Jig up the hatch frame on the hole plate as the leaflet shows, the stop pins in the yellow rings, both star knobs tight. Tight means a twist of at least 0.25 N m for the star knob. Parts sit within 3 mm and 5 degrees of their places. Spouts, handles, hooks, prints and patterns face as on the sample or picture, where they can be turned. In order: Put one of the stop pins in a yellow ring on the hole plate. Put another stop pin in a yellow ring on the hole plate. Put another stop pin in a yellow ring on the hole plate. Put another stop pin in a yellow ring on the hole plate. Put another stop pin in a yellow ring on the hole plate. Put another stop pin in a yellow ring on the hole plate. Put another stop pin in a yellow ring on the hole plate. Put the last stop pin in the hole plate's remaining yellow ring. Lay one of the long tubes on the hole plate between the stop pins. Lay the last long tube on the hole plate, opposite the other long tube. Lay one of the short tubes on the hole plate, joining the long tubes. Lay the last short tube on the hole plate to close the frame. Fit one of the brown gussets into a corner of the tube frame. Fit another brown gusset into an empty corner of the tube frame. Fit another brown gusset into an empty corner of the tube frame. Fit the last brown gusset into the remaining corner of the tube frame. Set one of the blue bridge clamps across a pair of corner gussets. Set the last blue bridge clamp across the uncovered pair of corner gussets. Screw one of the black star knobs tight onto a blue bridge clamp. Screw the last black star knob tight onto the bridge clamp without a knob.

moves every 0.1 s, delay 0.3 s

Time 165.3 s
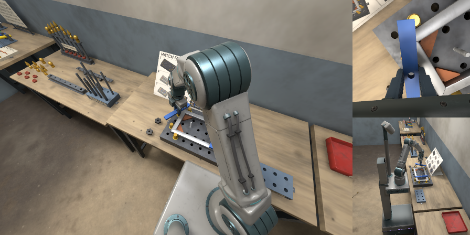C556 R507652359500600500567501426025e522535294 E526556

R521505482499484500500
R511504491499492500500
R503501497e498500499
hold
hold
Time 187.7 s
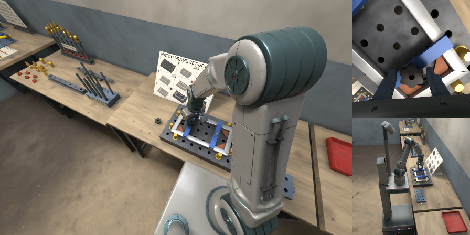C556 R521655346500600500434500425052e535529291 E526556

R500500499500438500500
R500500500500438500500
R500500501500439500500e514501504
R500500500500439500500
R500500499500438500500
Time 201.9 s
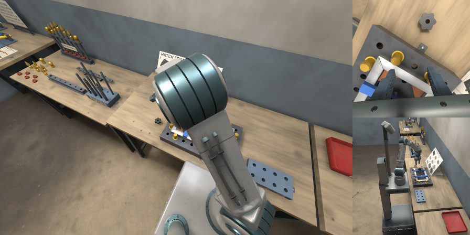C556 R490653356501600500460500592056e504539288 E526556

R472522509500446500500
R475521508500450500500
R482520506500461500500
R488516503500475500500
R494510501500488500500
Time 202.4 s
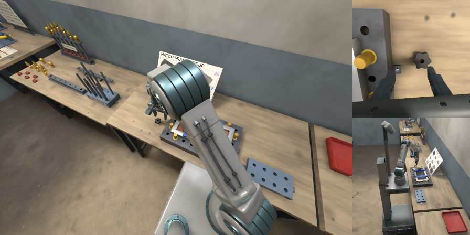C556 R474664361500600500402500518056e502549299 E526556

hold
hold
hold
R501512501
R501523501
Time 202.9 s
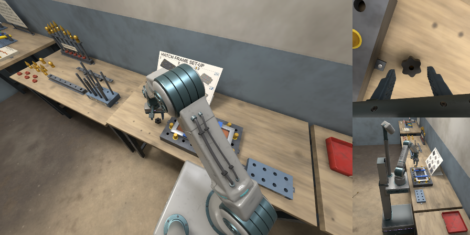C556 R471669362501600500400501494056e501552302 E526556

R500524501
R499516500
R500507500
hold
R500500500
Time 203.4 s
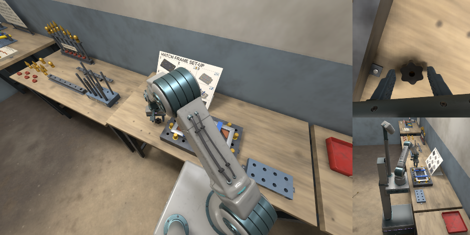C556 R471678362501600500400501495056e500557306 E526556

R500500500500500500460
R500500500500500500460
R500500500500500500460
R500500500500500501490
R500500500500500500490
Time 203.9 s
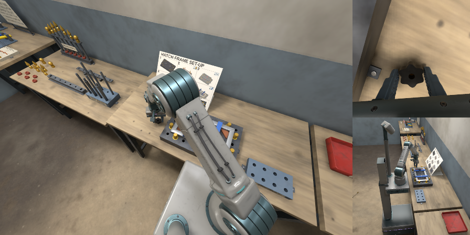C556 R471678362501600500400501495037e500558306 E526556

R500500500500500500490
hold
hold
hold
hold
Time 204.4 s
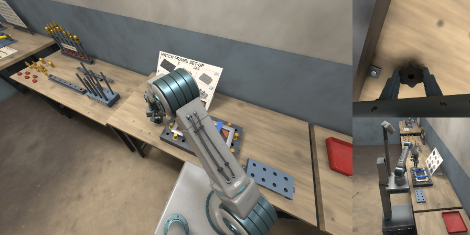C556 R471678362500600500400500495037e500557306 E526556

R503486499500497500500
R507471497500492500500
R517458493500479500500
R527454489500465500500
R536458486500454500500
R542465483499448500500
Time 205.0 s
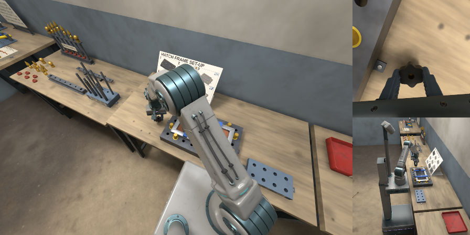C556 R474668361500600500402500480037e505550303 E526556

R548472481499445499500
R552476480500444500500e543473480
R555480478500444500500
R557483477500444499500
R559488477499444499500
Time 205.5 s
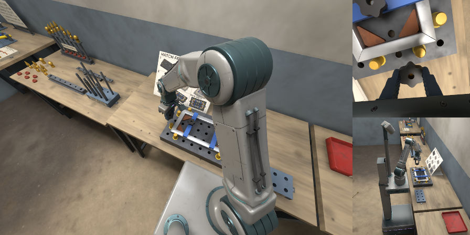C556 R496650352500600501457500410037e528532294 E526556

R559491477499443500500
R558495478499444500500
R555497479500444500500
R551501480500444499500
R546503482500446499500
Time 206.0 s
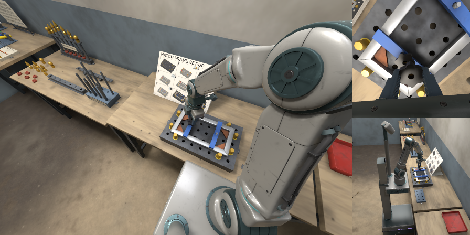C556 R527644340499600500553500415037e548523281 E526556

R534505487500458500500
R521504492500471500500
R515505494500478500500
R514504494500479500500
R515506494499480500500e515502500
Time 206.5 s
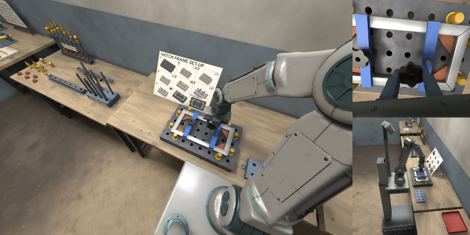C556 R547646332500600500598500481037e557521274 E526556

R514510495500482500500e526505504
R512513496500485500500e530507507
R507509497500491500500e520505505
hold
hold
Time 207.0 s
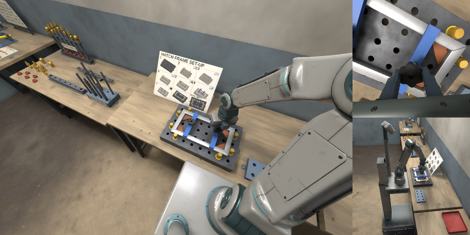C556 R554650330500600500599500515037e567523275 E526556

hold
R500503501
R500506501e506504506
R500509501e509505508
R500509500e509505508
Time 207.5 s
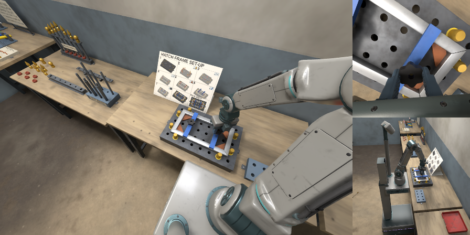C556 R555651329500600500598500518037e569523276 E526556

R500506499
hold
hold
R500500500500505500500e502501500
R500500500500514500500e502501500
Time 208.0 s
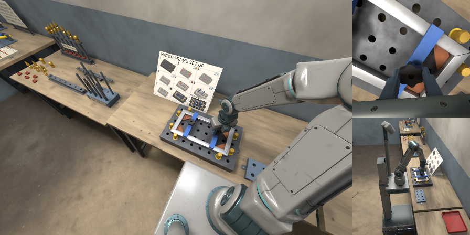C556 R555655329500600500598500518037e572525279 E526556

R500500500500533500500
R500500500500551500500
R500500500500560500500
R500500500500562500500
R500500500500562500500
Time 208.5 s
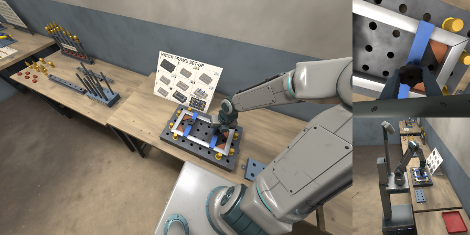C556 R555655330499600500593501464037e570525279 E526556

R500500500500562500500
R500500500500562500500
R501500500500562500500
R501500499499561500500
R501500499499561500500
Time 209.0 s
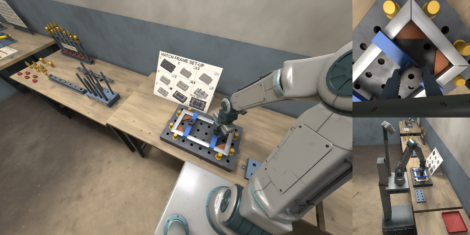C556 R555655330499600500519501402037e562523279 E526556

R501500499500562500500
R500500499499562500500
R500500499499562500500
R500500498500562500500
R500500498500562500500
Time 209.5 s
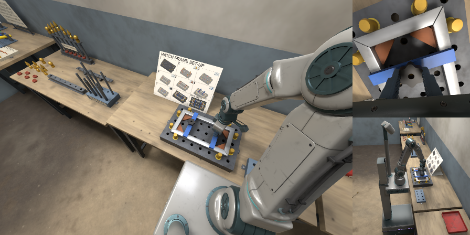C556 R555655330500600500420500440037e555523280 E526556

R500500498499561501500
R500500498499561501500
R499500498500562501500
R499500498500562501500
R499500498500562501500
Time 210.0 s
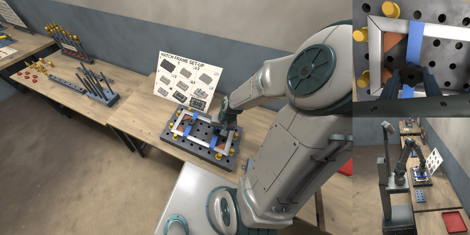C556 R555655330500600500411500545037e550523280 E526556

R499499499500562501500
R499499499500561501500
R499499499500561501500
R499499499500562501500
R499500499500562500500
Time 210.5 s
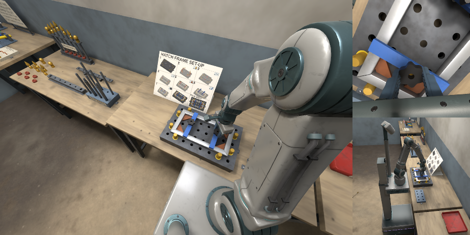C556 R555655330500600500513500599037e543523281 E526556

R499500499500562500500e482503502
R499500500500562501500
R499499500500558500500e479504502
R499499500500542500500
R499499500500524500515
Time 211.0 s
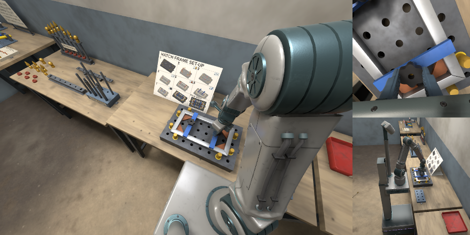C556 R555655329500600500591500542037e535525282 E526556

R500499500500510500500
R500500500500503500500
hold
hold
hold
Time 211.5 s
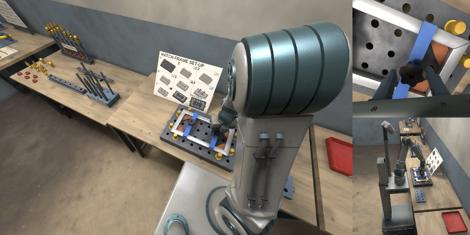C556 R555655330500600500600500500052e531526282 E526556

R500499500500487500500
R500499500500472500500
R500500500500456500500
R501500500500445500500
R500500500500439501500
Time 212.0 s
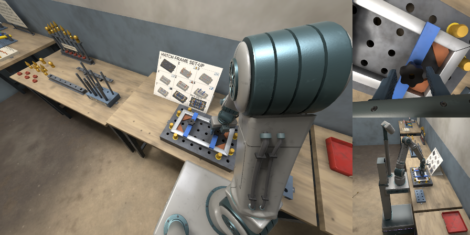C556 R555655330500600500598500519052e532525282 E526556

R500500500500438501500
R500500500501438500500
R500500500501438500500
R500499499500439500500
R501500500500439500500
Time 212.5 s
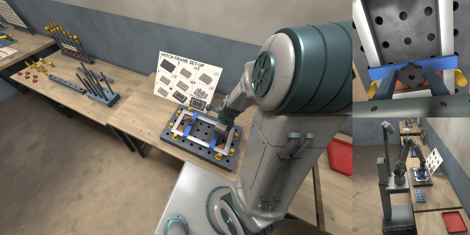C556 R555655330500600500531500595052e541524281 E526556

R500500500500438500500
R500500500500438500500
R500500500500439500500
R500500500500439500500
R500500500500438500500
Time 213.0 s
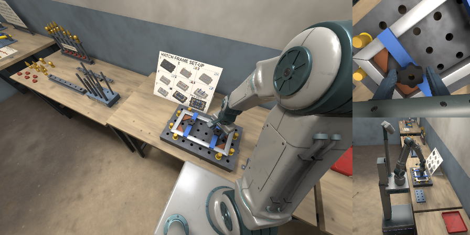C556 R555655329500600500428500570052e547523280 E526556

R500500500500438500500
R500500500500438500500
R500500500500439500500
R501500500500439500500
R501500500500438500500
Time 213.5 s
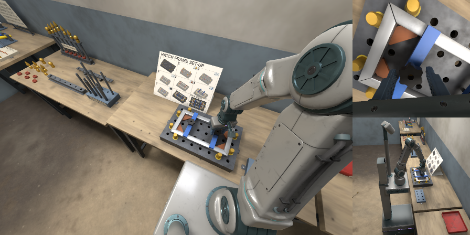C556 R555655330500600500406500466052e554523280 E526556

R500500500500438500500
R500500500500439500500
R500500500500439500500e509501499
R500500499500438500500
R500500499500438500500
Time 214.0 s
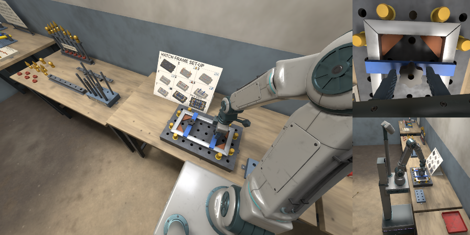C556 R555655330500600500500500400052e560523280 E526556

R500500500500438500500
R500500500500439500500
R500500500500441501500
R500500500500450501500
R501500500500462500460
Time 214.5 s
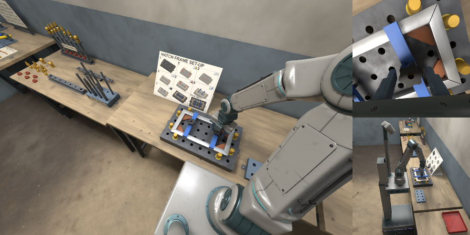C556 R555655329500600500585500447052e567524279 E526556

R500500500500479500460
R500500500500493500461
hold
hold
hold
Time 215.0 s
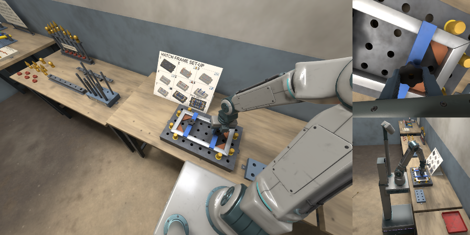C556 R555655329500600500600500501037e572526279 E526556

R500500500500513500500
R500500500500528500500
R500500500500544500500
R500500500500555500500
R500500500500561500500
R500500500500562500500
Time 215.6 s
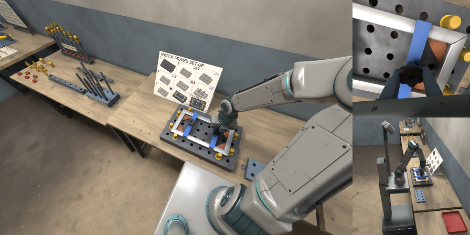C556 R555655330500600500597500474037e569525279 E526556

R500500500500562500500
R500500500500562500500
R500500499500562500500
R501500499500561500500
R501500499500561500500
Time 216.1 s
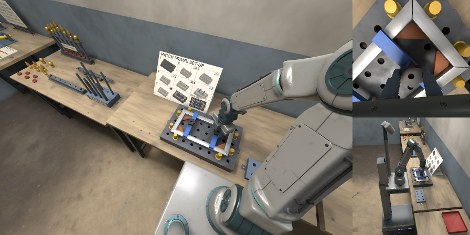C556 R555655330499600500521500402037e561523280 E526556

R500500499499562500500
R500500499499562500500
R500500499500562500500
R500500498499562500500
R500500498499562500500
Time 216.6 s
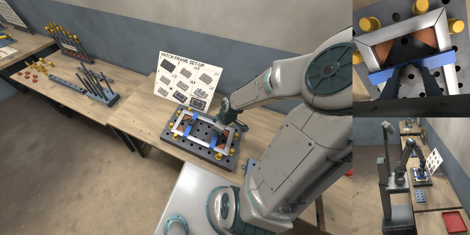C556 R555655330500600500421500438037e555523280 E526556

R500500498499562500500
R500500498499562500500
R499500498499561500500
R499500498500561501500e485501501
R499500499500562501500
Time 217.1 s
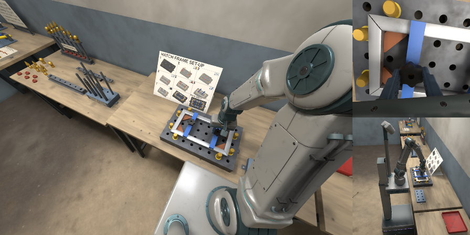C556 R555655330500600500415500553037e549523280 E526556

R499500499499562501500
R499500499500562501500
R499500499500562501500
R499500499500562501500
R499500499500561501500
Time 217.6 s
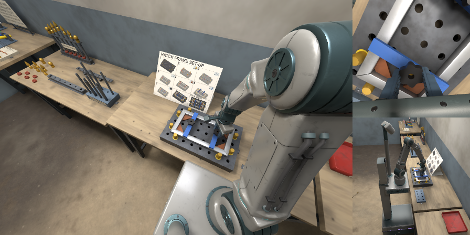C556 R555655330500600500500500600037e541524281 E526556

R499500499500561501500
R499500500500560500500
R499500500500550500500
R499500500500537500515
R499500500500521500500
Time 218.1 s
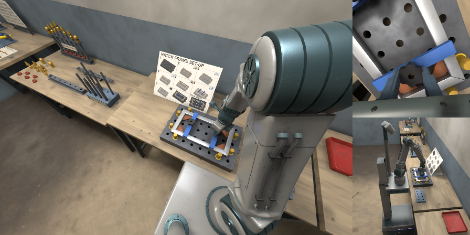C556 R555655329500600500590500545037e533525282 E526556

hold
hold
R501500500
hold
hold
